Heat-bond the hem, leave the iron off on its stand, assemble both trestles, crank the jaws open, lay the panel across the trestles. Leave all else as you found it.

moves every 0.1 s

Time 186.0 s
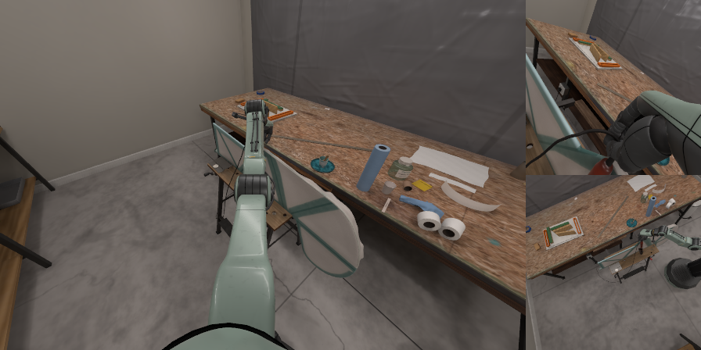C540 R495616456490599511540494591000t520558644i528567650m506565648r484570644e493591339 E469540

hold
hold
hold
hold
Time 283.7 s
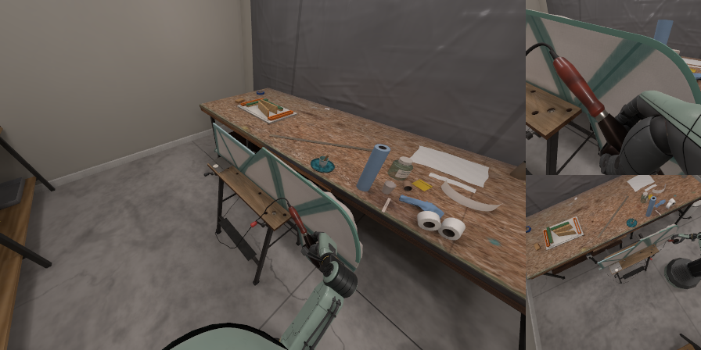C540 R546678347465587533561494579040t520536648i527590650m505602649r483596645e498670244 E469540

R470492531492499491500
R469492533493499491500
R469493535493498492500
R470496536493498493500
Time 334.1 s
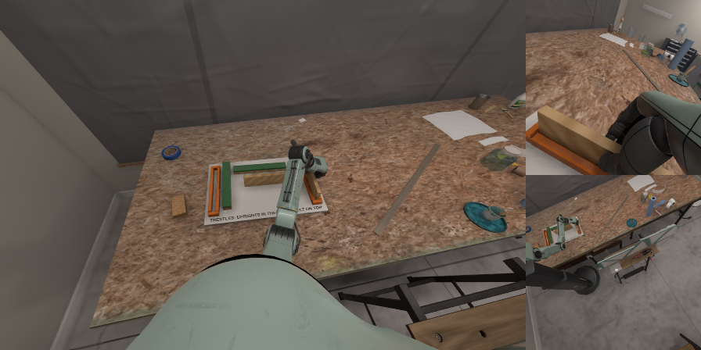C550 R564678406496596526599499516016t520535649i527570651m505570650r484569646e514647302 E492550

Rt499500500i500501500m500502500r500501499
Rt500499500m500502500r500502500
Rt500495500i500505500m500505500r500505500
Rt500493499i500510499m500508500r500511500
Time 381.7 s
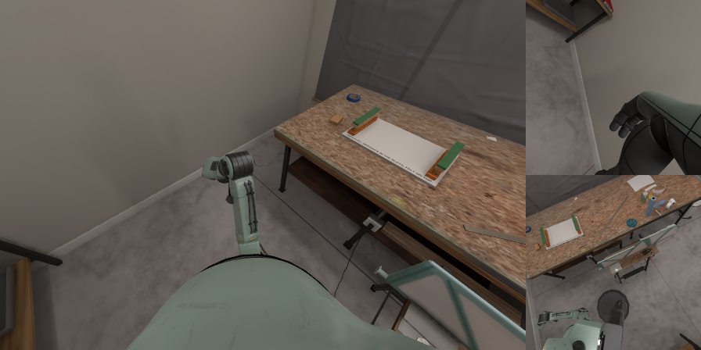C550 R460642365512589544404498530066t519513649i527599650m505599649r483600646e492658284 E492550

B437496558
R500500500 B439496557
B441496554
B444497551
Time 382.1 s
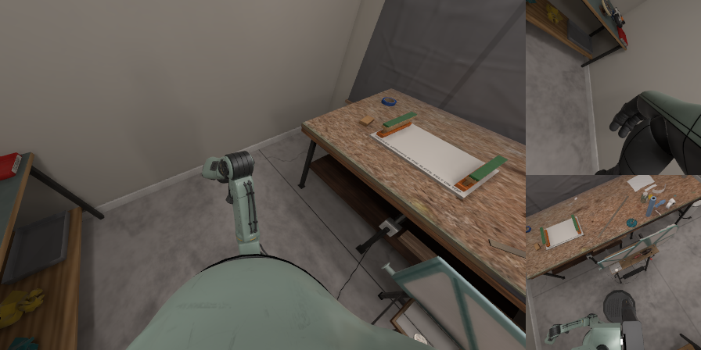C550 R459642365512589544404498530066t519513649i527599650m505599649r483600646e492658284 E492550

B446497547
B450497545
B454498541
R501500501 B458498536
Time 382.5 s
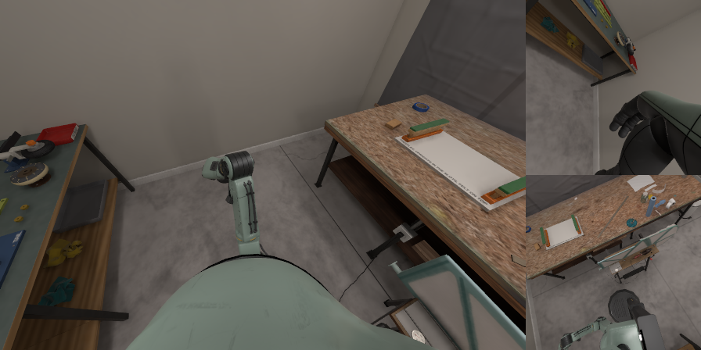C550 R459642365512589545404498530066t519513649i527599650m505599649r483600646e492658284 E492550

B462498533
B467499528
B472499522
B477499518
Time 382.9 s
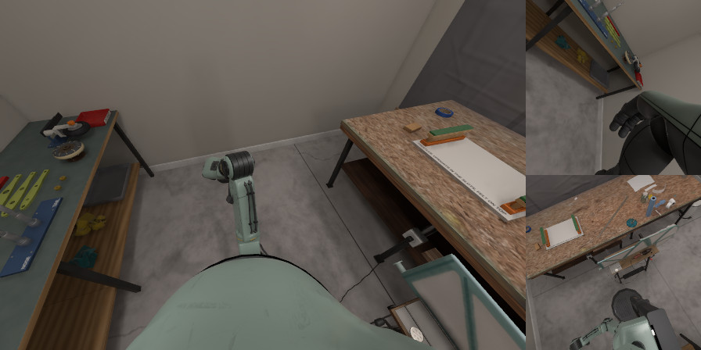C550 R460642365512589545404498529066t519513649i527599650m505599649r483600646e492658284 E492550

B483499514
R501501501 B488499509
B493500505
B496500500
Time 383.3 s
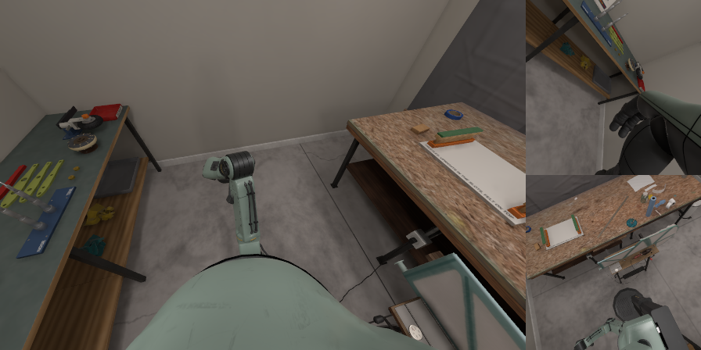C550 R460642365512589545404498529066t519513649i527599650m505599649r483600646e492658284 E492550

B493500494
B483500484
B473500473
R502497496 B464501461
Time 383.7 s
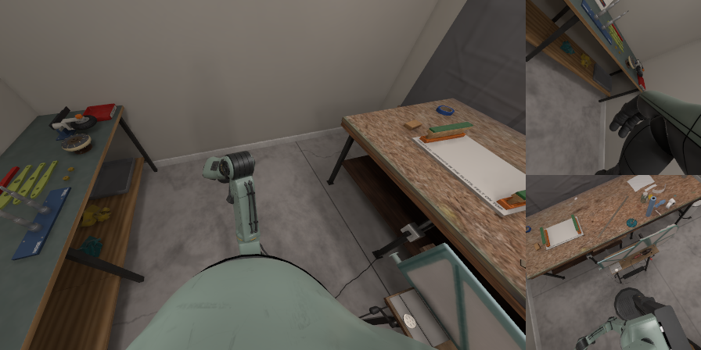C550 R460643365512589544404498530066t519513649i527599650m505599649r483600646e492658283 E492550

B456502451
B450503445
R501500500 B446503441
B442504439
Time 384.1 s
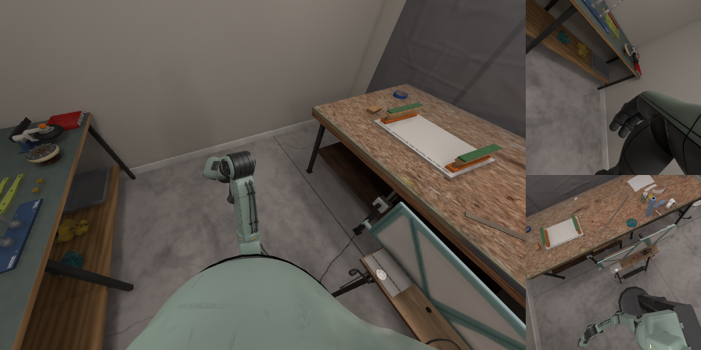C550 R460642365512589544404498529066t519513649i527599650m505599649r483600646e492658284 E492550

B440504437
B440504439
B442504442
B445504445
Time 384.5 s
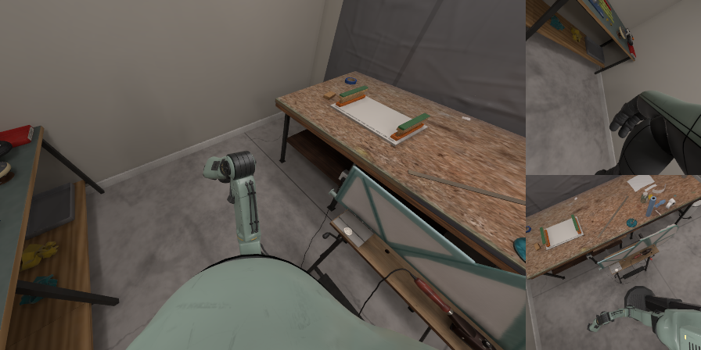C550 R460642365512589544404498529066t519513649i527599650m505599649r483600646e492658284 E492550

B451504451
R499500501 B457503459
B465503469
R498501501 B473502477
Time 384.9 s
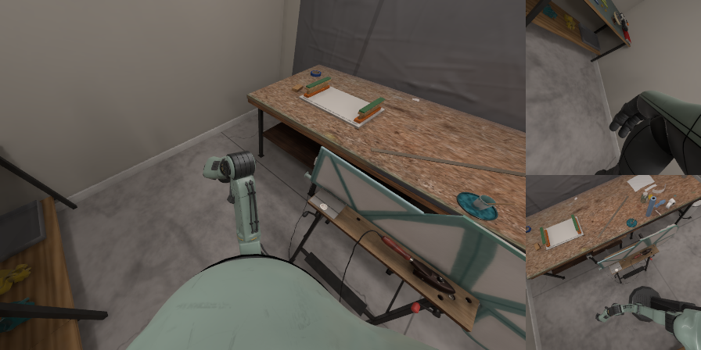C550 R460642366512589545404498529066t519513649i527599650m505599649r483600646e492658285 E492550

B483502487
R498501501 B493501495
B504501494
B515501483
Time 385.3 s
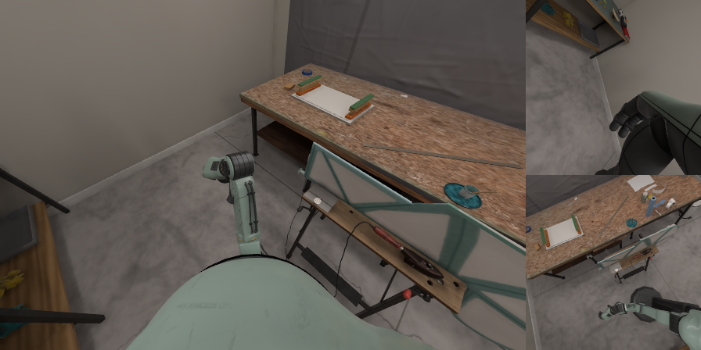C550 R460642366512589545404498529066t519513649i527599650m505599649r483600646e492658285 E492550

B527501468
R501501503 B536500454
R502502503 B544499444
R502501502 B549498439
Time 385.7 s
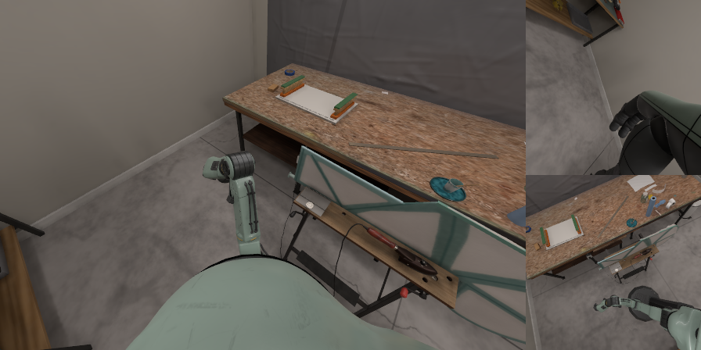C550 R460642365512589545404498530066t519513649i527599650m505599649r483600646e492658284 E492550

R501500501 B553497436
B553497435
B550497440
B545498445
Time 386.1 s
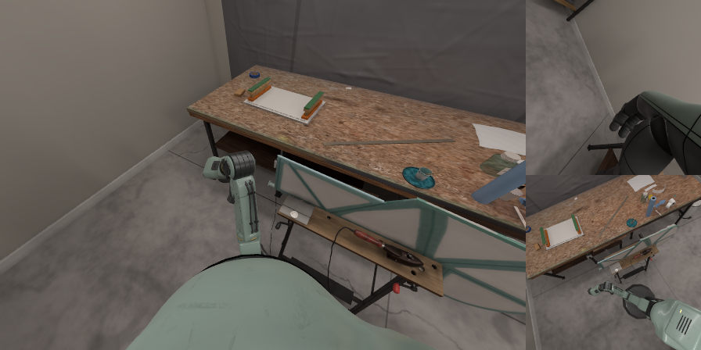C550 R460642365512589544404498529066t519513649i527599650m505599649r483600646e492658283 E492550

B538498454
B529498464
B518499477
R499499498
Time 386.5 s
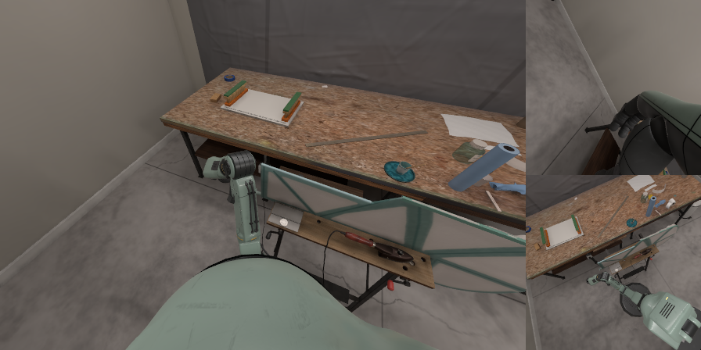C550 R460643365512589544404498529066t519513649i527599650m505599649r483600646e492658283 E492550

hold
hold
R499500499
hold
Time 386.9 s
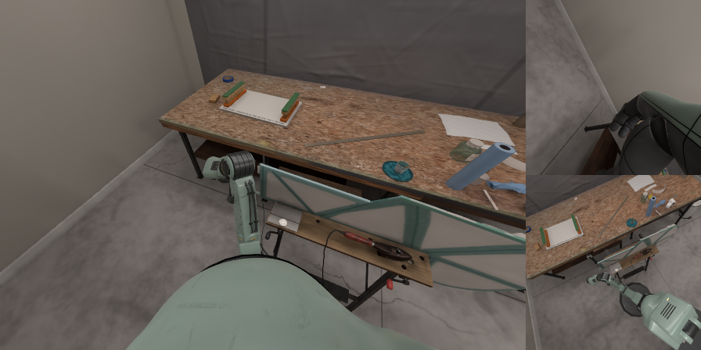C550 R460642365512589544404498529066t519513649i527599650m505599649r483600646e492658284 E492550

hold
hold
hold
E490500
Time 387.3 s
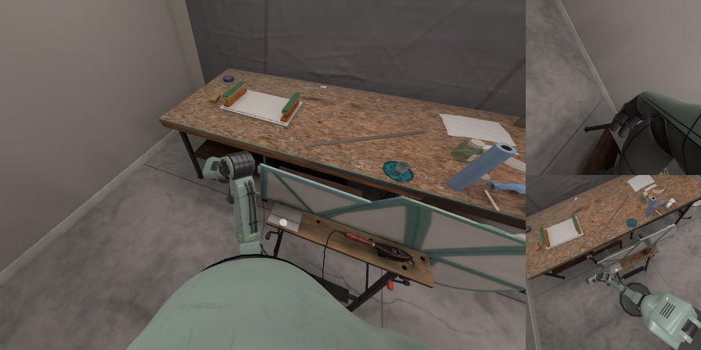C550 R460642365512589544404498529066t519513649i527599650m505599649r483600646e492658284 E492550

E467501
E434501
E402501
E379500
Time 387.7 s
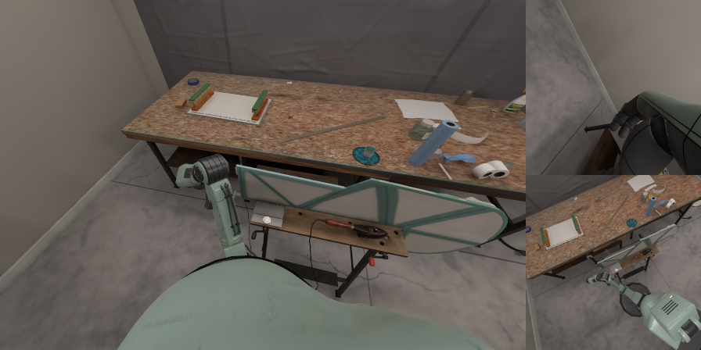C550 R430642353501589546400498507066t519513649i527599650m505599649r483600646e480658280 E478550

E370500
E376500
E398500
E431500
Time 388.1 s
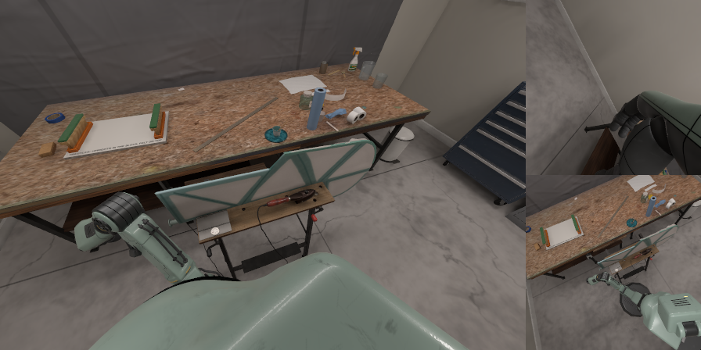C550 R378642300478589540411498455066t519513649i527599650m505599649r483600646e457658263 E448550

hold
hold
hold
hold
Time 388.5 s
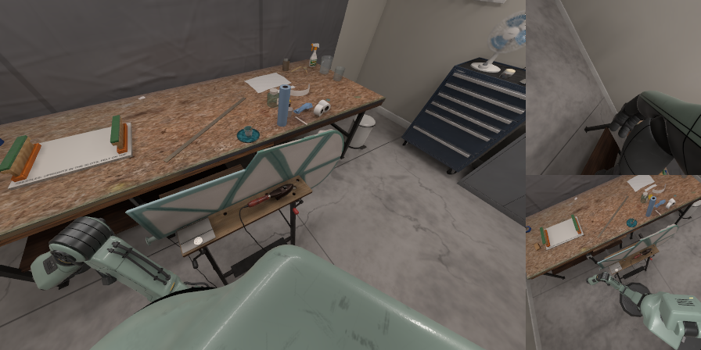C550 R370642284473589537417498444066t519513649i527599650m505599649r483600646e454658258 E440550

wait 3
Rt508504501i500505500m500501501
Rt538523498i502526496m500513501r500506500
Rt561551483i504546486m500540500r499524499
Rt555574461i506557473m501564487r496550490
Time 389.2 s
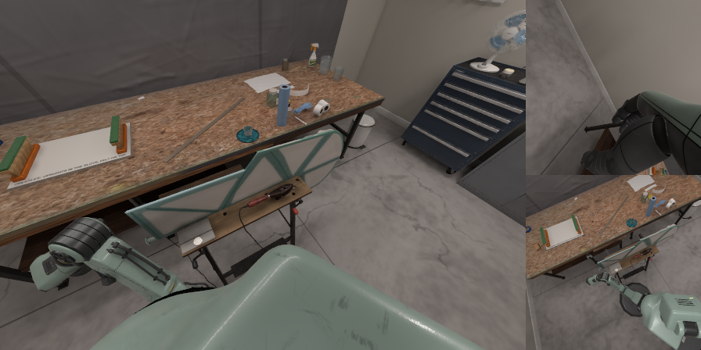C550 R370642283473589537417498444066t560536646i529626646m505617652r483609646e454658258 E440550

Rt518581447m501565473r495556479
Rt486563455i502519486m501540474r496538480
Rt484531477i501509491m500512490
Rt492509495i499500500m500497502r499510491
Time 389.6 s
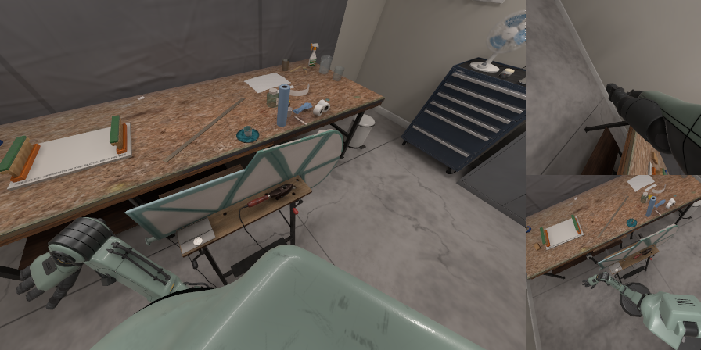C550 R370642283473589537417498444033t575621590i534667622m506680626r478665625e454658258 E440550

Rt498490509i492472521m499468520r500493505
Rt491474516i489431534m499409516r503443521
Rt476458513i491405523m501389477r507393498
Rt458453500i497425506m503417444r508400451
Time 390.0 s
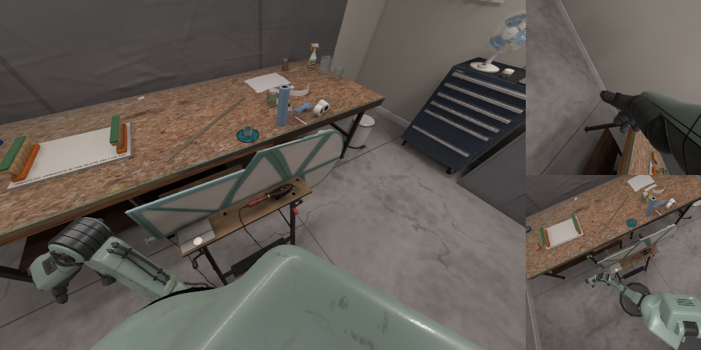C550 R370642283473589537417498444000t576604601i522602654m506586641r482602643e454658258 E440550

Rt453450496i501461497m502467453r505446442
Rt456452495i500489498r502487465
Rt462454490m501498492
Rt463453487i499495499r500500494
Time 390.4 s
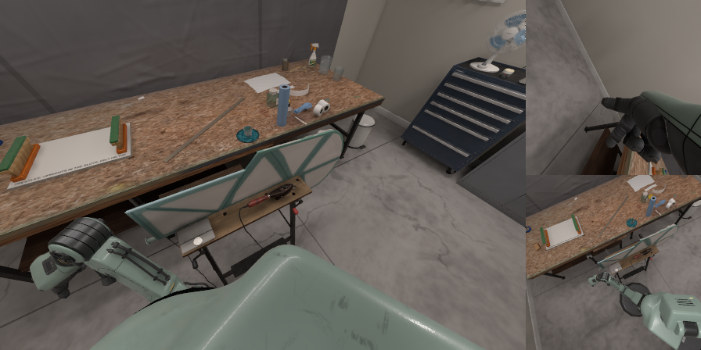C550 R370642283473589537417498444000t568601609i521569652m508553593r487548584e454658258 E440550

R501500502499502500500t465454489m500500497
R502501504497505500500t464453487i498495498
R503501507494509499500t466454489i497495498
R504501511492513499500t466454489
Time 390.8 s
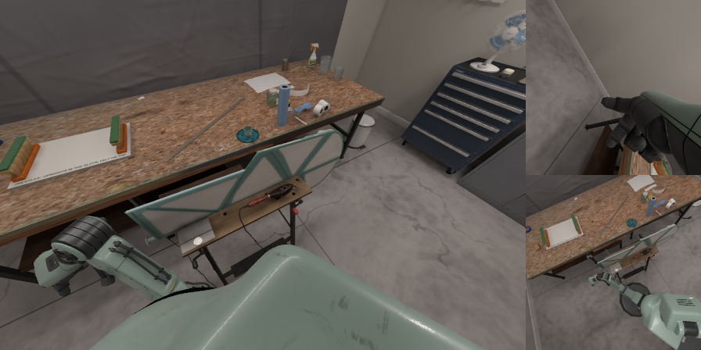C550 R371643285476591535413496450000t568601609i521569652m508552590r487548580e454658258 E440550

R504501513491515499500t467454489i496497498
R505502513490515499500t466452488i495497498
R506502513490515499500t466451487
R507502512490515499500t468453488i494497498
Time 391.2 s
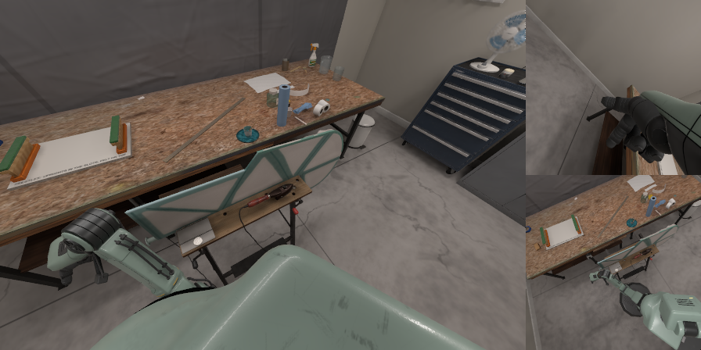C550 R374644290484596525404492472000t569601608i521569652m508552590r487548580e455658260 E440550

R507501512491516499500t469453489
R507501512491516499500t467451487
R508501512491515500500t469453489
R509502512491515500500t469453488
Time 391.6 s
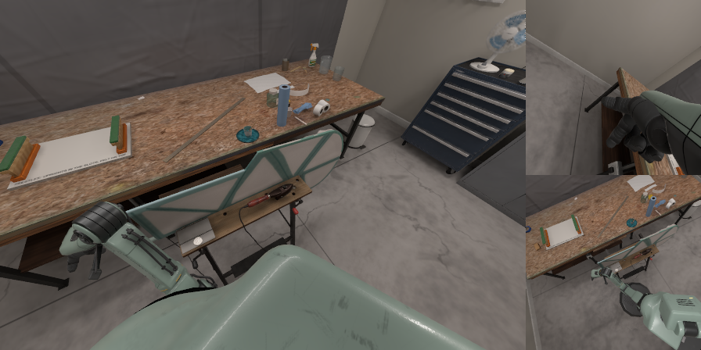C550 R377645295490599513401490497000t569601608i521569652m508552590r487548580e456658262 E440550

R510502512491516500500t467452488
R510502512491516501500t469454489
R510502512491515501500t469453488
R511502513491515501500t467452488
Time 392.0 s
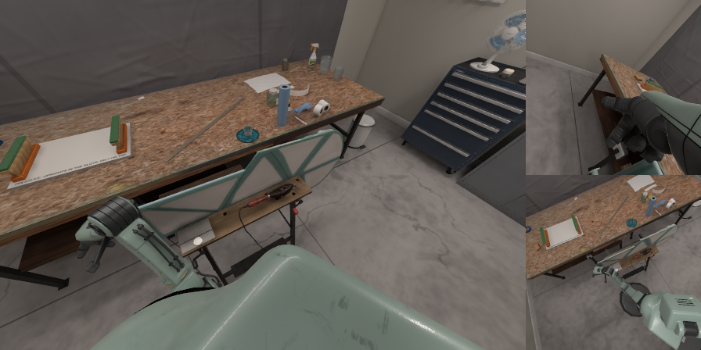C550 R381645300491600501403491522000t569601608i521569652m508552590r487548580e459658263 E440550

R512502513491516501500t467452488
R513503512491516501500t467452488
R513503512491516501500t469454489
R513503513492516501500t469453488
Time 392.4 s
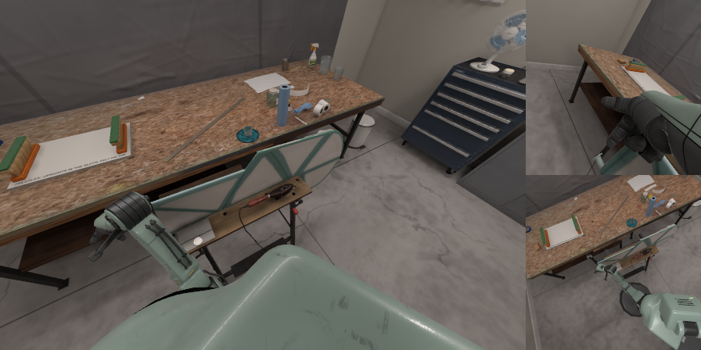C550 R387647305488599489412494546000t569601608i521569652m508552590r487548580e462659264 E440550

R514503513492516501500t469453489
R515503512491515502500t469453488
R516503513492515502500t469454489
R516503513492516502500t467452488
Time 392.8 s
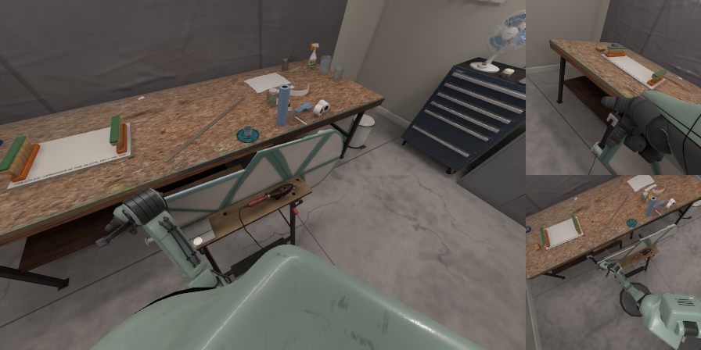C550 R393648311481596480425499567000t569601608i521569652m508552590r487548580e466660264 E440550

R516504513492516502500t469453489
R517505513492516502500t469454489
R518505513492516502500t467452488
R519505513492516502500t467452488
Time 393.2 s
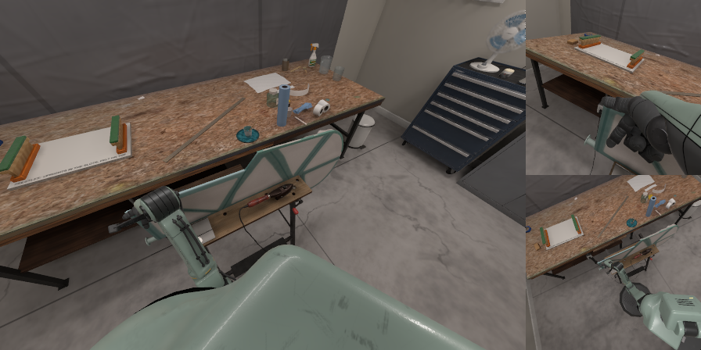C550 R400650316472592474444506583000t569601608i521569652m508552590r487548580e470661263 E440550

R520505513492516503500t469454489
R521505514492516503500t469454489
R521506514492516503500t467452487
R521506513492516503500t469454489
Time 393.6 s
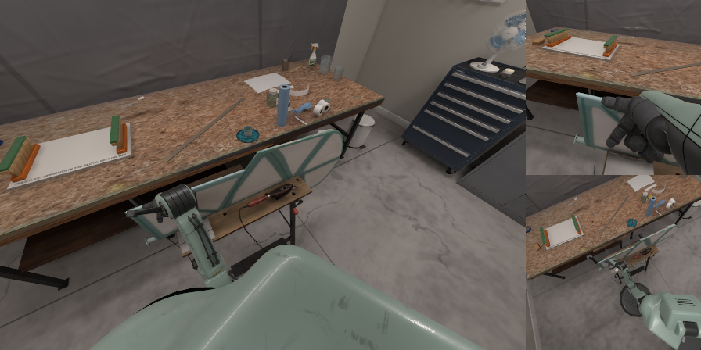C550 R409652322460587470465516592000t569601608i521569652m508552590r487548580e475663262 E440550

R522507513493516503500t469454489
R523507514493516503500t467452488
R524507514493516503500t469453489
R524508514493516503500t469453489
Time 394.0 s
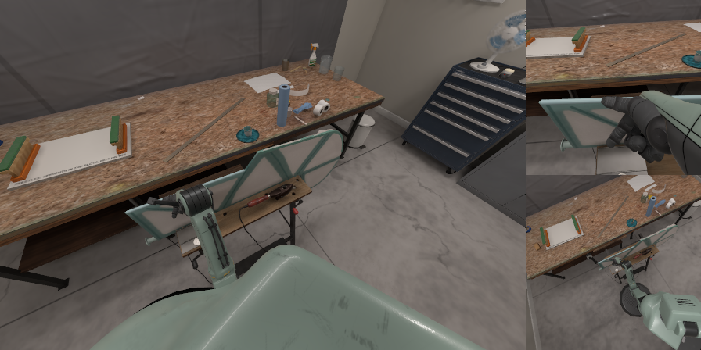C550 R419654328448581472488525596000t569601608i521569652m508552590r487548580e480664259 E440550

R525508513493516504500t467452488
R526508513493516504500t467452487
R520506509495512503500t469453488
R508503504t469454489
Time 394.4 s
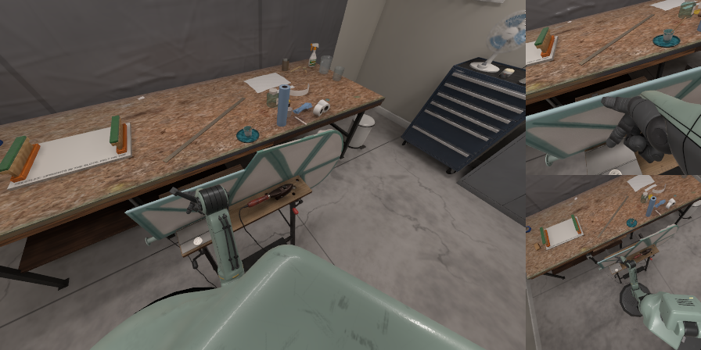C550 R428657334438575477507535593000t569601608i521569652m508552590r487548580e484664256 E440550

Rt467452487
Rt469454489
Rt469453488
R508502504498504501500t467452488
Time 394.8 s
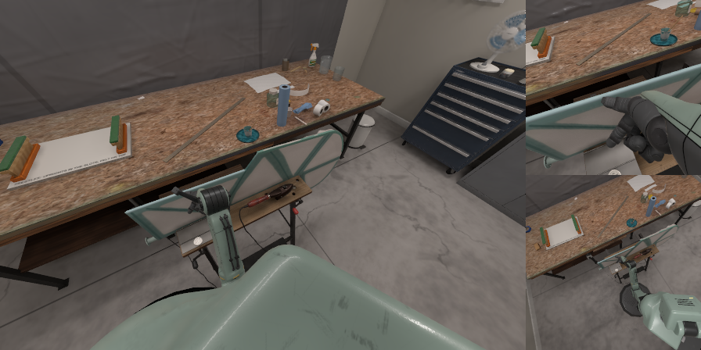C550 R429658334438575477508535593000t569601608i521569652m508552590r487548580e484664256 E440550

R519506509495511503500t469454489
R527509512494516504500t469453488
R529510513494517504500t467452488
R529511513493516504500t467452488
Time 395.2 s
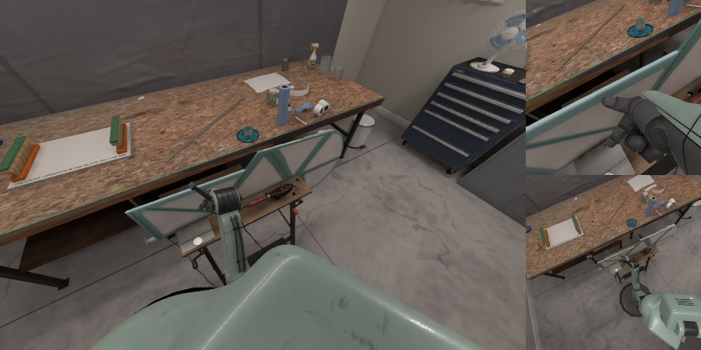C550 R439661339430570485524543587000t569601608i521569652m508552590r487548580e486665254 E440550

R530511512493516505500t467452488
R531511512494517505500t469454489
R531512511494517504500t469453488
R531512511494517504500t469454489
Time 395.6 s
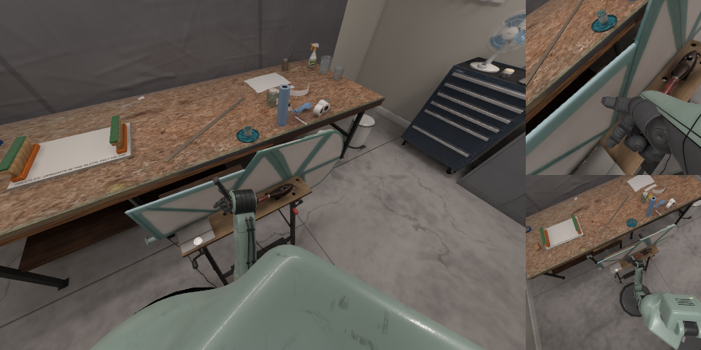C550 R452666345422563497540554574000t569601608i521569652m508552590r487548580e489665251 E440550

R532512511494517505500t469453488
R533513511495516505500t469454489
R533513510495516504500t467452488
R533514509494517504500t469453489
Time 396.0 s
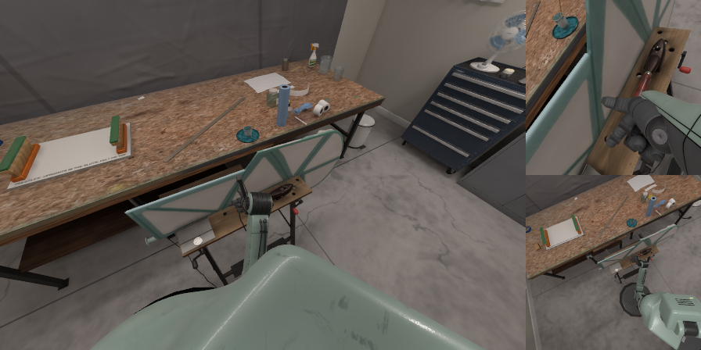C550 R466671350418557511552564557000t569601608i521569652m508552590r487548580e491666250 E440550

R533514509494517505500t469454489
R534514508495517505500t467452488
R535514508495517505500t467452488
R534515507495517505500t469454489
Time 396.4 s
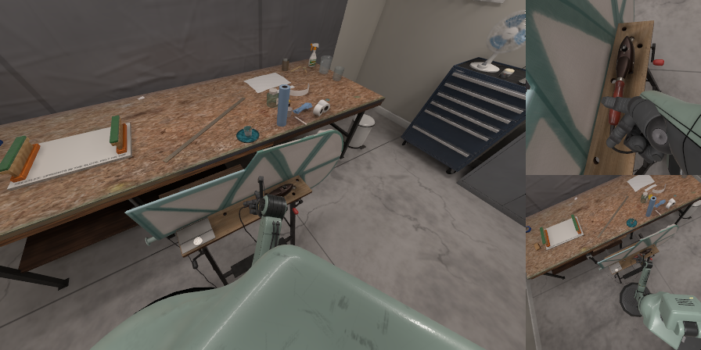C550 R481677355419551528558573537000t569601608i521569652m508552590r487548580e492666249 E440550

R535515507495517505500t469454489
R535516505495517505500t467452487
R535516505496517505500t469454489
R535516504496517505500t469454489
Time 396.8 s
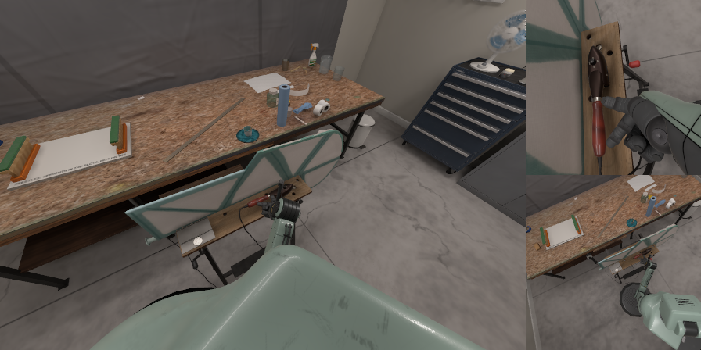C550 R497684358424547545558580516000t569601608i521569652m508552590r487548580e494666249 E440550

R535516503495517505500t467452488
R535517503495517505500t469454489
R535517502496517505500t469453489
R535517501496517506500t467452488
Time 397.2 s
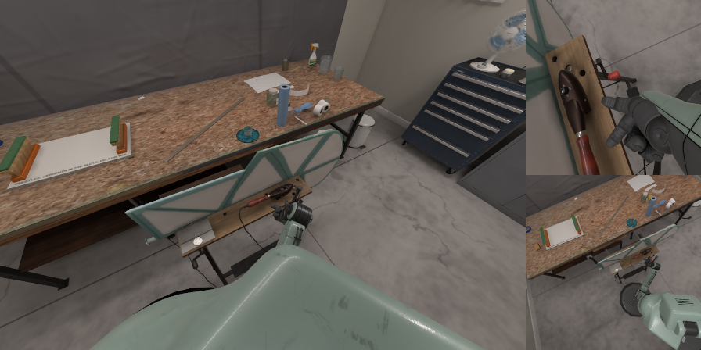C550 R513691360433544560552585497000t569601608i521569652m508552590r487548580e496665250 E440550

R535517500496517506500t467452487
R535518499496517505500t469453488
R534518498496518505500t469454489
R533518497496518505500t467452487
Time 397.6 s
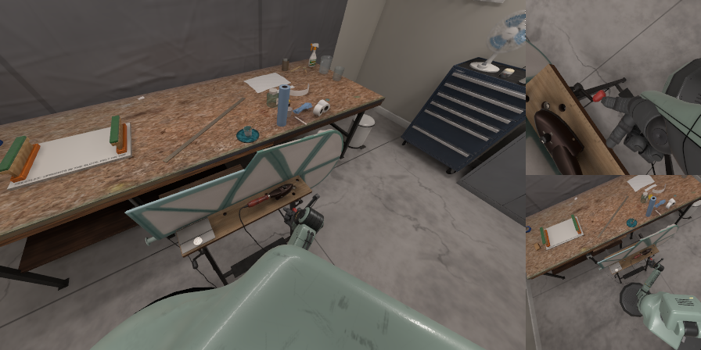C550 R529699360446542573541589479000t569601608i521569652m508552590r487548580e498665251 E440550

R534518497496517505500t469454489
R533518497497517506500t469453488
R532518495497517506500t467452488
R531518493497517506500t469454489
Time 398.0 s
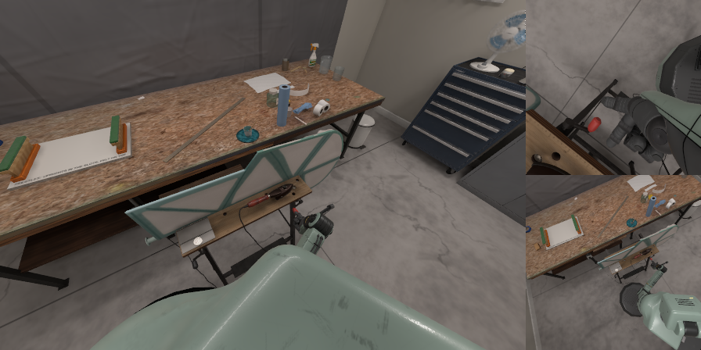C550 R545707359462541583525591466000t569601608i521569652m508552590r487548580e501664253 E440550

R530517493497517505500t469453488
R524514495497513504500t467452488
R515509497498509503500t467452488
R508505498499505501500t467452488
